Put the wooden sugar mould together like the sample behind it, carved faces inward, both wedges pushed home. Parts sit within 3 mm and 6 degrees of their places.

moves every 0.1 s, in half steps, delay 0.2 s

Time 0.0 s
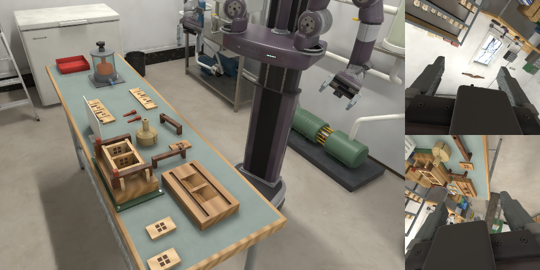C536 R488619583498573432580542543094e510512620 L614618472440507420577533445094e641546527

hold
B503501499
B512504498
B524507496
B536511494
R495502487 B546514491
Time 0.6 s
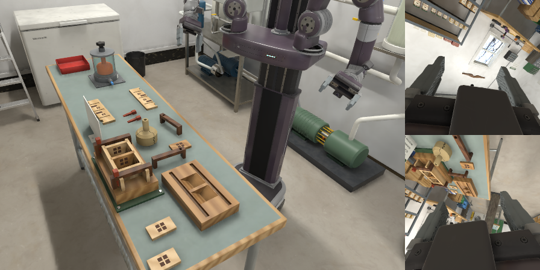C536 R487619581498573431580542542094e508512616 L612617469440506420577533445094e639546522

B554516490
B560517489
B563519488
B564519488
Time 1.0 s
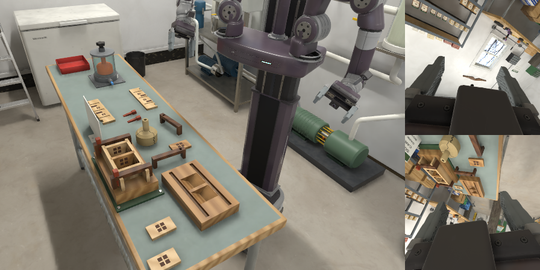C536 R476619558496573432582542540094e500512597 L598618442437507422575533442094e628547499

B563519488
B559517489
B552515490
B544513492
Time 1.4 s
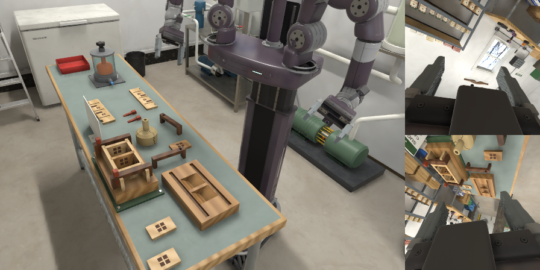C536 R464619536493573432583542537094e490512574 L582618416435507425573533440094e615546473

B533510494
B522507496
L504494509
hold
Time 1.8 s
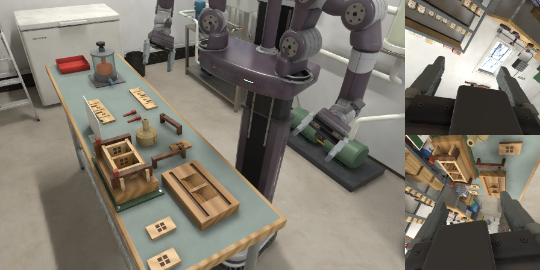C536 R458619526492573433583542536094e484512562 L574618404434507426572533439094e607546458

hold
hold
hold
hold
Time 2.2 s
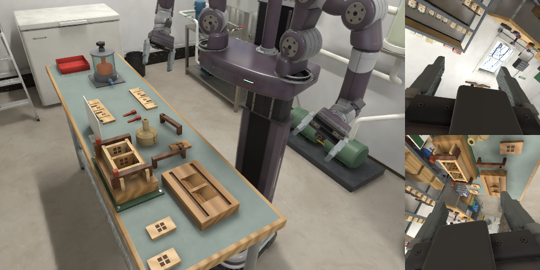C536 R459619527492573432583542536094e484512562 L575617406434506426572533439094e606546458

hold
hold
hold
hold
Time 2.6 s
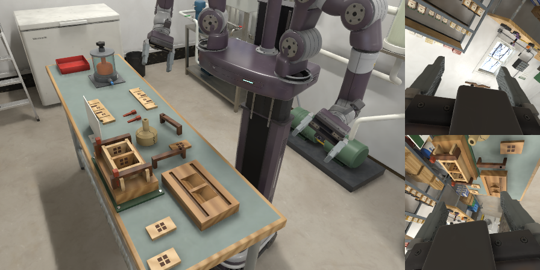C536 R459619526492573432583542536094e484512562 L574618405434507426572533439094e606546458

R500508500e500508500 L500508500e500508500
R500524500e500524500 L500524500e500524500
R500540500e498540500 L498540500e500540500
R498550500e494548501 L500548500e501550498
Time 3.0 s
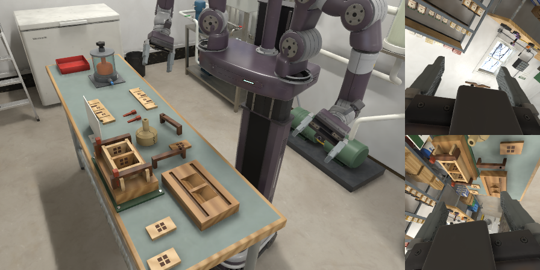C536 R459623527492573432583542536094e484514562 L575621405434507426572533439094e607549458

R498552500e494552501 L500552500e501552498
R500546500e500548500 L500546500e500548500
R500534500e512538497 L498534500e497536503
R500518500e510522498 L500518500e497518503
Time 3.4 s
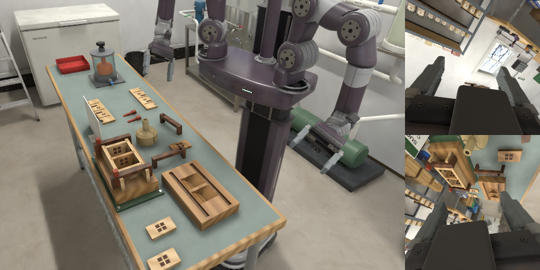C536 R459632527492573432584542536094e483525562 L575630405433507426572533439094e607559457

hold
hold
hold
hold
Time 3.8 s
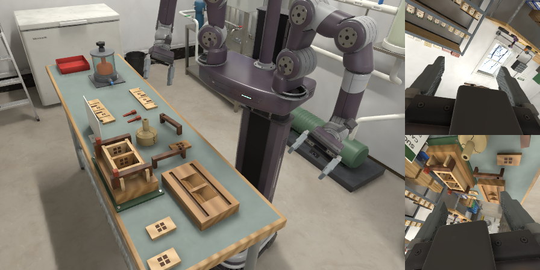C536 R459634527492573432583542536094e484527561 L575633405434507426572533439094e606562458

R485510506507500502492
R470522511513502503500
R451536518522502505500
R436548524531502509500
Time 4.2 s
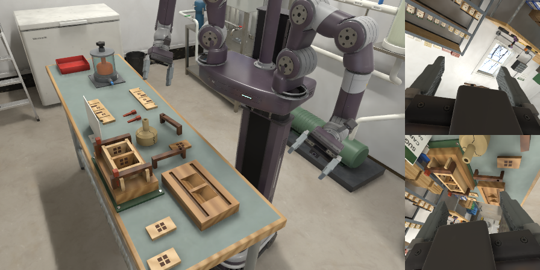C536 R456637528491576436583541537086e482528561 L575633405434507426572533439094e606562458

R421558531538504511500
R412564536542504511500
R408564537546504510500
R406564537546504512500
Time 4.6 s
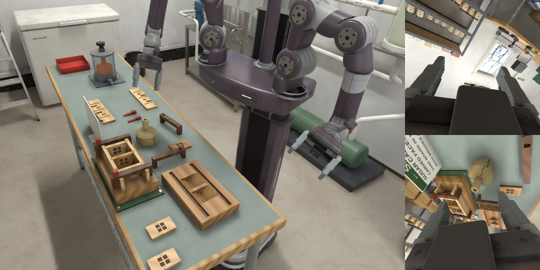C536 R440648534485589456581536545086e473533558 L575633405434507426572533439094e606562458

R406564537546504512500
R407564539546504512500
R408560537546504510500
R406556537546502510500
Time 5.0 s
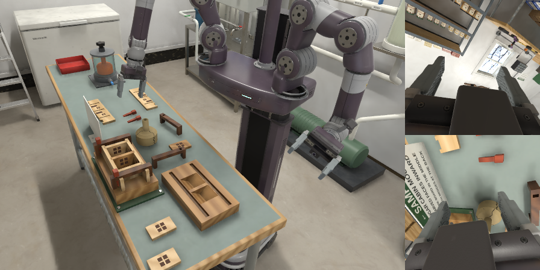C536 R421662541479597487581525554086e459543551 L575633405433507426572533439094e606562458

R406558537546502510500
R410558538545502508500
R418550534543502506500 L502498501
R427542530538502505500
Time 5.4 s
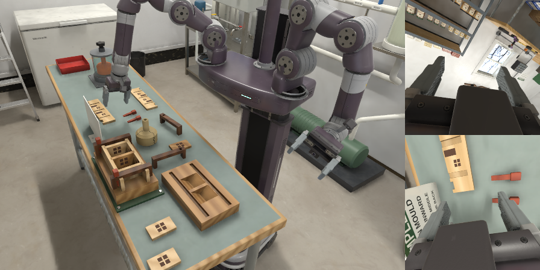C536 R402675549474595518581511558086e442557543 L574633405434507426572533439094e606562458

R444532522530502505500
R461524518522502505500
R478510510
R491502504
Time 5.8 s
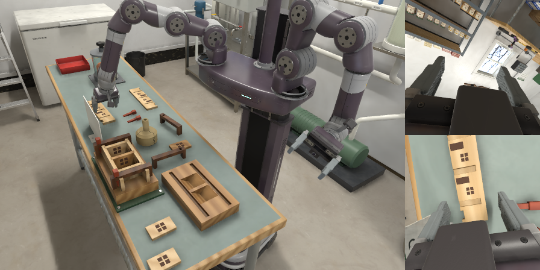C536 R390683553472588538581500558086e437572538 L574633405434507426572533439094e606562458

hold
hold
R502498501
hold
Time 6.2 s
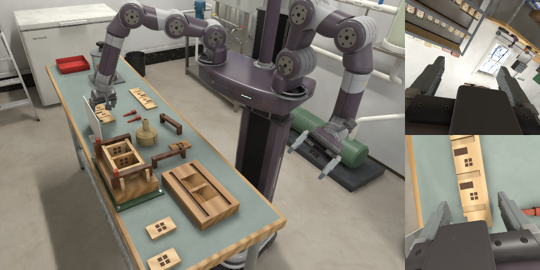C536 R388683554472587540581500558086e437573538 L574633405434507426572533439094e606562458

R499502504502500500500 L496500499500500500460
R496512509 L486500491502502500460
R494524516 L466500479502502500460
R489538521 L442498465504504501472
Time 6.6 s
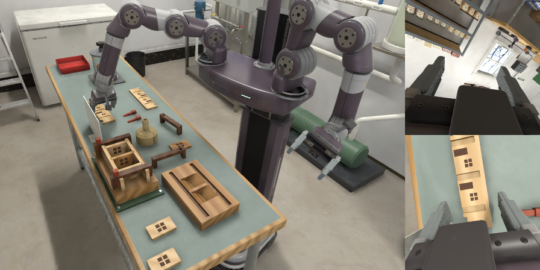C536 R388684555472587540581499558086e436574538 L573633404433507426572533439064e605561457

R487542522 L419500456506506501500
R488534517 L408500452508508500500
R493520512 L402500454508508500500
L399500456510510500500
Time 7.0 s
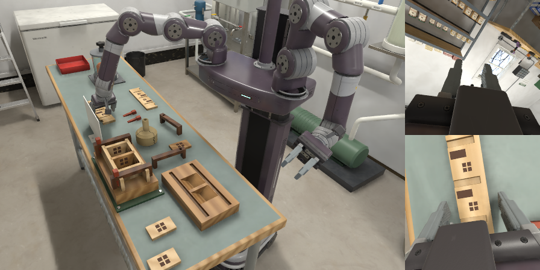C536 R385692559472587541582499558086e434582541 L557633395430510429569536437036e594561450

R502500501499500502460 L395502466514512499500
R502498501500500502460 L391502473516512498500
R502498501500500500460 L389502484516514498500
R502498501500500500490 L387500492518516498500
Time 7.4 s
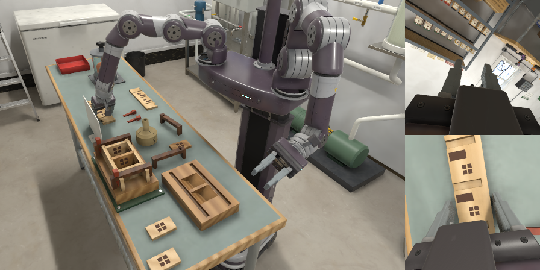C536 R385694559471587540582500558059e434583541 L535633386425516436564541435036e580559446

R502498501500500500490 L387502502522518499500
R502498501500500500490 L387502511524520498500
L409500516520516497500
R502498500 L453500511512508497500
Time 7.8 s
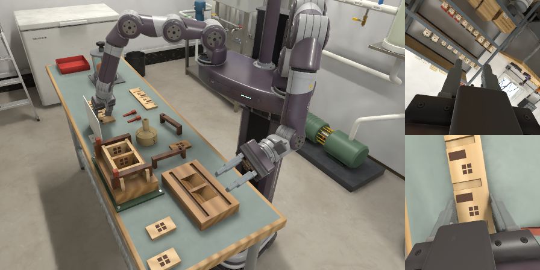C536 R385694559471587540581500558059e434583541 L510634386418525449556550434036e568558445

L489498505
hold
R504496501 L497498503502502500500
R502484501 L458500514510510500500
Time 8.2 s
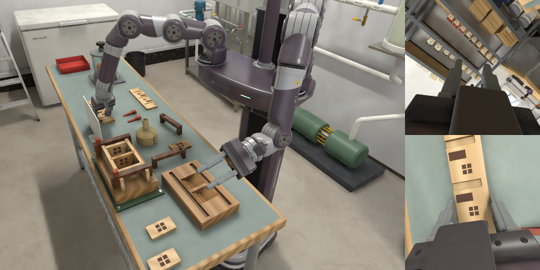C536 R385694559471587540582500558059e434583541 L504634387416529454554553435036e564557445

R502468500 L416502526520516497500
R501440498 L393502536528520495500
R503416495498498500500 L391500543529522493500
R507396488496494501500 L393500544529522493500
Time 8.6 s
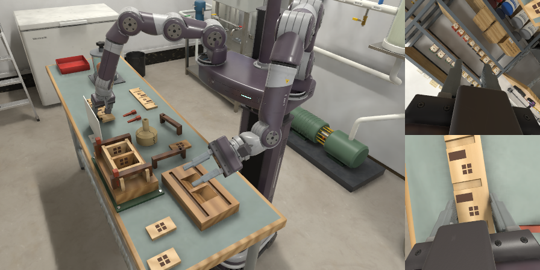C536 R385687559471587540581500558059e435578541 L489634391413535466549560437036e557556445

R512390483495492503500 L397500543529520493500
R514386480495490503500 L397500543529520491500
R513386478495490503500 L398500545529520491500
R513386476494488501500 L397500550530520489500
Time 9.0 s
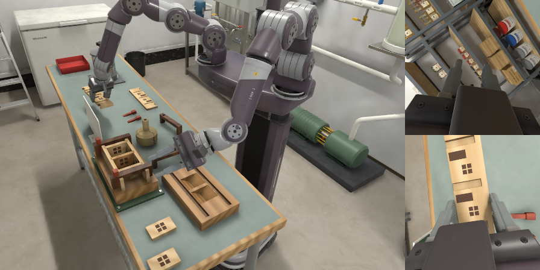C536 R386666556467588535578504563059e442557542 L466635400412545488543570444036e545557444

R515388476495488503500 L400498555530520489500
R518388471493486504500 L409498567530520487500
R521392466491482506500 L421498581530520487500
R526396455490478509500 L439498597530520487500
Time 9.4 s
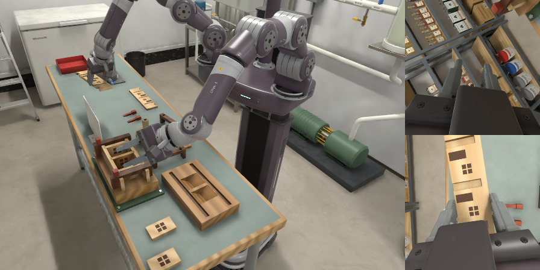C536 R389643550462588528572509569059e455540543 L444635412416553511542578454036e533562443

R533404443486472510500 L460498608527518485500
R542424426483464514500 L486496614523516486500
R548446416480458519500 L507496614520514489500
R550470416482458519500 L521498598515510492500
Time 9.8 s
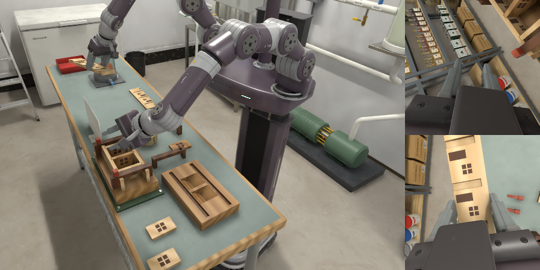C536 R395624539451587511555521581059e472526545 L434635433424557532545581464036e525563448

R547486421483462516500 L527498576511506495500
R549498422485464514500 L525498562507504496500
R560504416487460507500 L524498550505504497500
R573502400489450498500 L519494537503504497500e498476507
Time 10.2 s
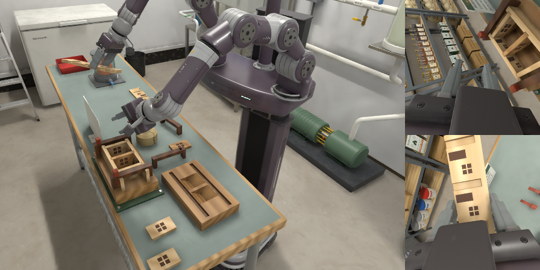C536 R404620523442580487529536589059e483524545 L438635451429557541548582468036e525559455

R578502397493446487500e509496494 L515498519e494488501
R573500400497446478500
R576518404498446474500
R574526406496448474500
